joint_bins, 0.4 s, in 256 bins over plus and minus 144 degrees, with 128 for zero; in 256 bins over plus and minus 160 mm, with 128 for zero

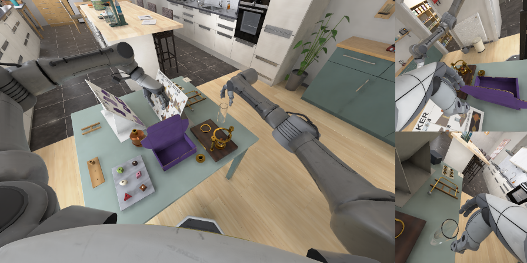R joints 63 18 -44 55 48 -58 10, 851 -71 197, 0 0 -100, 88 48 0, 74, tips 11 6 134, 25 96 136, 7 96 135, -11 43 72. L joints 67 71 -62 97 122 -69 -60, 616 284 304, 0 0 -100, 7 100 0, 43, tips 14 -21 134, 25 -81 136, 7 -81 135, -11 -43 71. Torso joints 821. Base. Camera 133 13 734, 62 9 -78, 14 -99 0

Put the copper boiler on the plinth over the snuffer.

128 128 128 128 128 128 128 181 128 128 128 128 128 128 128 128 128 128 128 128 124 135 126 131 126 138 136 107 128 128 128 128 128 128 128 128 128 128 128 128 130 128 128 128
